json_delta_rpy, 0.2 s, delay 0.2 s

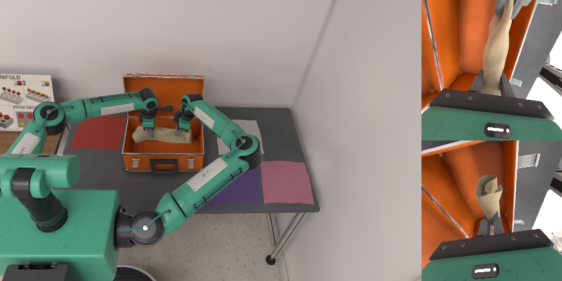R 624 -319 229, 1 32 -95, -100 -1 -2, 8. L 623 -198 222, -1 1 -100, -100 0 1, 35. Base. Camera -331 -364 1329, 64 -8 -77, -3 -100 8

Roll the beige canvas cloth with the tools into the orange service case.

{"right": {"position": {"x": 0.4, "y": -1.6, "z": -9.1}, "grip": 0.04}, "left": {"position": {"x": 0.0, "y": -1.8, "z": -9.1}, "grip": 0.23}}
